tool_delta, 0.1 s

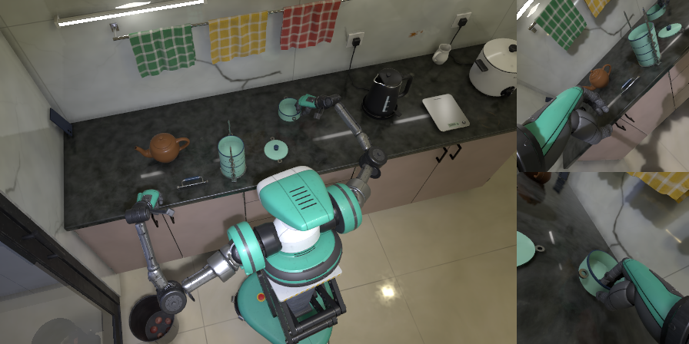R 197 1599 1316, -20 97 12, -83 -23 51, 0, tips 14 39 124, 24 50 126, 5 52 125, -10 43 56, -22 42 51. L -394 1413 705, -1 100 9, 2 9 -100, 25, tips 15 -27 124, 24 -67 126, 6 -66 125, -10 -40 66, -22 -39 60. Base. Camera 2518, -1 85 52, 100 1 0

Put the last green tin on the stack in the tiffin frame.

R506508463500500500500t506532483i495483492m500486492r500500500l501499501 L500500500500500500499t500500500m500500500r500500500l500500500 B500500500
